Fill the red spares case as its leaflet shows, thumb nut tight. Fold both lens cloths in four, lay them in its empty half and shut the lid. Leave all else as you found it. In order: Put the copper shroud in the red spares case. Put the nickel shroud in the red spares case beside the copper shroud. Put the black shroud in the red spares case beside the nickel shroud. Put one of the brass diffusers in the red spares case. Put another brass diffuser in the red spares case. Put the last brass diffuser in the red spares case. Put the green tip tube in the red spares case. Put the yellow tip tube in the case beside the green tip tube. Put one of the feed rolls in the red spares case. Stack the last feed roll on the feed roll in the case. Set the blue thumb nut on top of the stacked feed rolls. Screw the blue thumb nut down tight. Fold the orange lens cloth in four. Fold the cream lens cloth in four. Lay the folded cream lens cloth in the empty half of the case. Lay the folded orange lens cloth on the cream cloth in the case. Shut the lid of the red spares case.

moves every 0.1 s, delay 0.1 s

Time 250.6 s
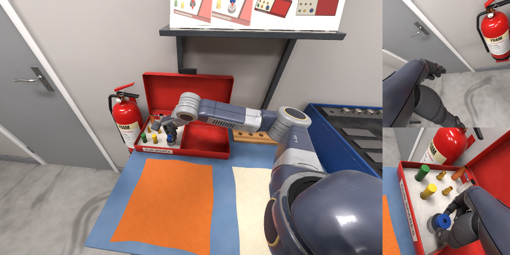C542 R476612352500600500438500578012t515528624i515566625m506544569r490540561l479540554e571572325 L379546297500600500541500409096t515512623i521394624m504394625r487393622l472396602e373558231 E476542

hold
Rm500500497r500501498l500500498
hold
hold
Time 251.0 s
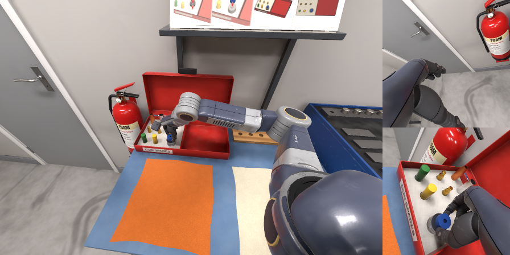C542 R476612352500600500438500578012t515528624i515566625m507544565r491541558l479540552e571572325 L379546297500600500541500409096t515512623i521394624m504394625r487393622l472396602e373558231 E476542

Rm500501498r499501499l500501499
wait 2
R501499499500503500500r500501499l500501499
R501499499500509500500
R501499499500514500500
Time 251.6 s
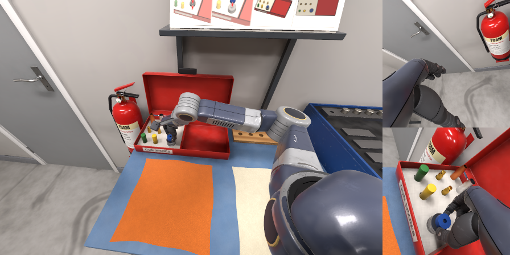C542 R476612352500600500441500580012t515528624i515566625m507545563r490542556l478541551e571572325 L379546297500600500541500409096t515512623i521394624m504394625r487393622l472396602e373558231 E476542

R501499499500516500500
R501499500500516500500
R501499500500515500500
R501499500500515500500t506512497i502486496r500501500
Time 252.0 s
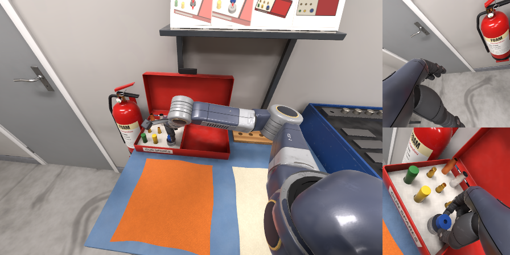C542 R476612352500600500460500592012t511528624i515565625m507545563r490542556l478542550e566572327 L379546297500600500541500409096t515512623i521394624m504394625r487393622l472396602e373558231 E476542

R502499499500516500500
R501499499500516499500t509513498
R500499499500513499500
R501499499500500500500
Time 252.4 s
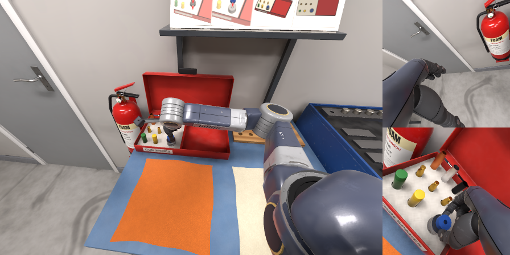C542 R476612352500600500483500599012t510527624i516564625m507545563r490543556l478542550e559571329 L379547297500600500541500409096t515512623i521394624m504394625r487393622l472396602e373558231 E476542

Rt511513497i501488497
hold
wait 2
R501499499500500500500t510513497
Rt505506499i500494499
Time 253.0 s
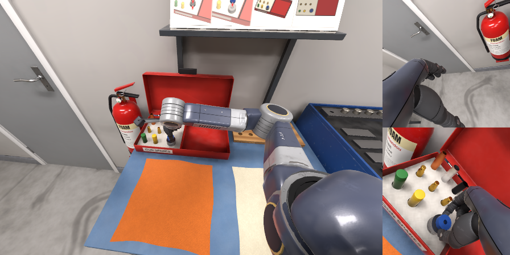C542 R476612352500600500479500598012t511527624i516564626m507545563r490543556l478542550e560571329 L379546297500600500541500409096t515512623i521394624m504394625r487393622l472396602e373558231 E476542

Rt500499500i500501500
Rt500498500i500502500
Rt500497500i500503500
Rt500496500i500503500
Rt501497500i500504500m500499503r500498502l500499502
Rt503498500m500499507r500497504l500499503
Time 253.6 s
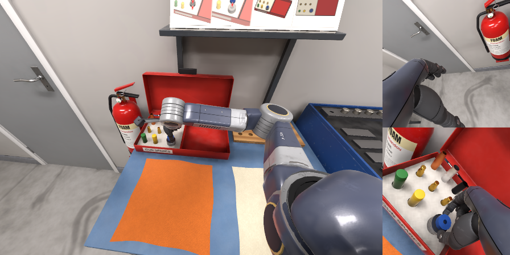C542 R476612352500600500479500598017t511524624i516568626m507545563r490543556l478542550e560571329 L379546297500600500541500409096t515512623i521394624m504394625r487393622l472396602e373558231 E476542

Ri499502499m500498507r500497504l501498506
Rm500500506r500499506l500500504
Rt501500500i499500500m500500505l500500502
Rl500500502
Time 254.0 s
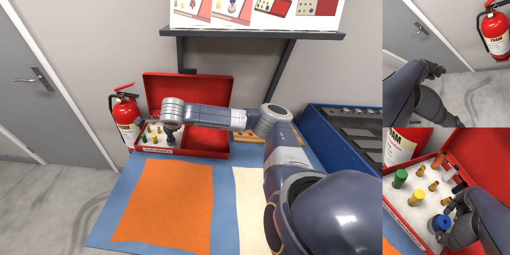C542 R476612352500600500479500598020t514522624i515571625m507543571r490540562l478540556e560571329 L379546297500600500541500409096t515512623i521394624m504394625r487393622l472396602e373558231 E476542

Rr500500502
Rr500500502
Rl500500502
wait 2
R501500499500499500500t501501500l501499501
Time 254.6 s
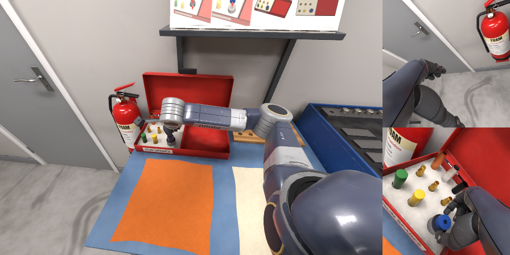C542 R476612352500600500479500598020t514522624i515571626m507543574r490540566l478540559e560571329 L379546297500600500541500409096t515512623i521394624m504394625r487393622l472396602e373558231 E476542

R501500499500498500500
hold
hold
R502499500
hold
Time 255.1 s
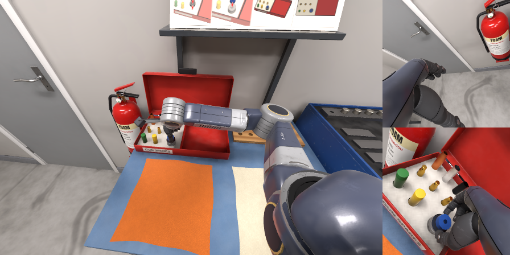C542 R476612352500600500477500597019t515523624i515571626m507543574r490540566l479539560e560572329 L379546297500600500541500409096t515512623i521394624m504394625r487393622l472396602e373558231 E476542

hold
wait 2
Rt500505500i500494500
hold
Ri500494500
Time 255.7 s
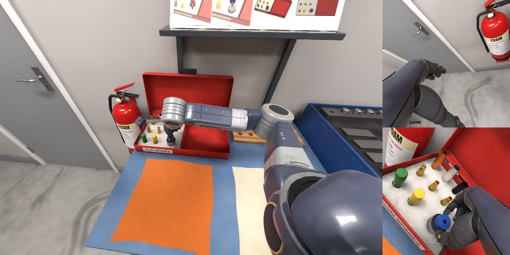C542 R476612352500600500477500597016t515525624i515569626m507543574r490540566l479539560e561572329 L379546297500600500541500409096t515512623i521394624m504394625r487393622l472396602e373558231 E476542

Rt500500499i500498500
R501500499t501505499i501493498l500500499
Rt501510498i502489497m500500497r500500497l500500497
Rt501513497i502486496
Rm500500497r500500497l501500497
Rt501513497m500500497r500500497l501501497
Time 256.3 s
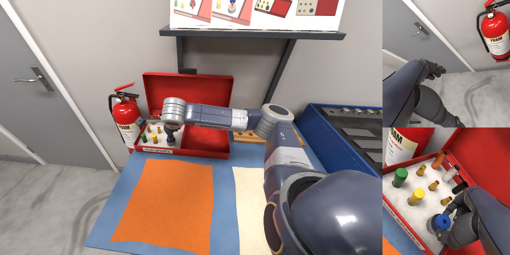C542 R476612352500600500477500597013t515526624i516566625m507543572r490540563l479539557e561572329 L379546297500600500541500409096t515512623i521394624m504394625r487393622l472396602e373558231 E476542

Rt501512497m500500497r500500497
R501499499m500500497r500500497l500500498
Rm500500497r500500497l500500498
Rt501508498i501490497m500500497l500500498
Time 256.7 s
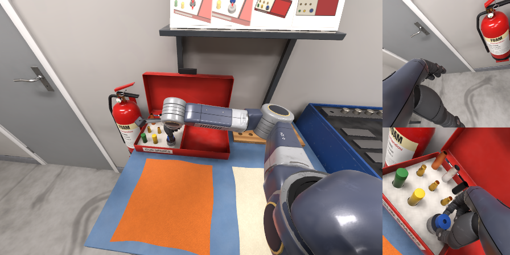C542 R476612352500600500477500597012t515527624i515566625m507543568r491540560l479540554e561572329 L379546297500600500541500409096t515512623i521394624m504394625r487393622l472396602e373558231 E476542

Rt501505499i501494498m500500497r499501498l500501498
Rm500501498r499502500l500501499
Ri501493499m500501500l500501500
Rl500500501
hold
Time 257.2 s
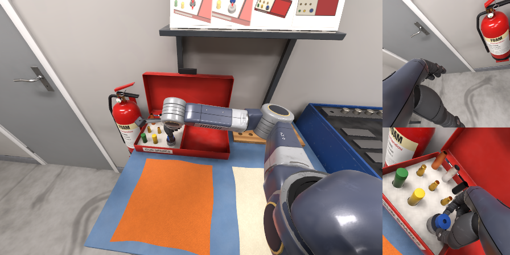C542 R476612352500600500477500597014t515526624i515566626m507544565r490542558l478541553e561572329 L379546297500600500541500409096t515512623i521394624m504394625r487393622l472396602e373558231 E476542

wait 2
R501499499500501500500
R501499499500505500500
R501499499500509500500
R501500499500511500500
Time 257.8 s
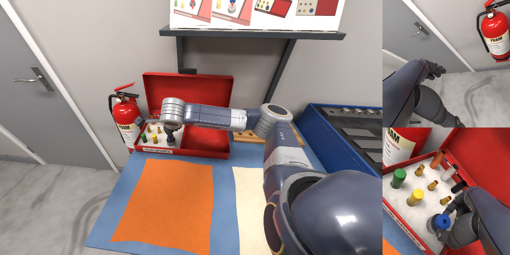C542 R476612352500600499484501599014t514526624i515566626m507544565r490542559l478541553e559572329 L379546297500600500541500409096t515512623i521394624m504394625r487393622l472396602e373558231 E476542

R501500499500511500500m500500501
R501499499500511500500t503508499i501491498
R501499499500511500500t503509498i501490497m500500499r500501498l500501499
R500499499500511500500t504510498i501489497m500501498
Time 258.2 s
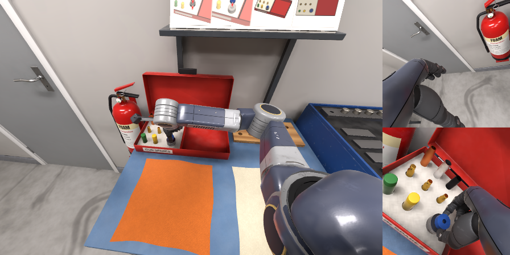C542 R476612352500600499501501600013t513526624i516565626m507544565r490542558l478541553e554572330 L379546297500600500541500409096t515512623i521394624m504394625r487393622l472396602e373558231 E476542

R500499499500510500500t504512497i501488496l500501499
R500499499501510500500t505513497i501488496m500500498r500501499l500500499
R500499499501511500500
R500499499500511500500
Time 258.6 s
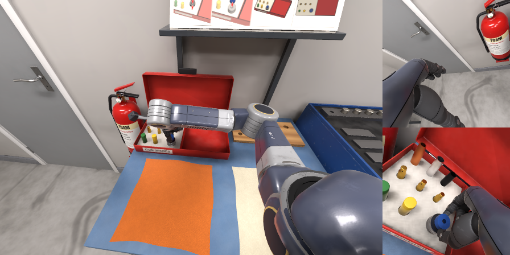C542 R476612352500600500516500599013t512527624i515564625m507545563r490543556l478541551e550572331 L379546297500600500541500409096t515512623i521394624m504394625r487393622l472396602e373558231 E476542

R501499499500510500500t507513497r500500499
R501499499500508500500
R500499499500506500500
R501499500500504500500
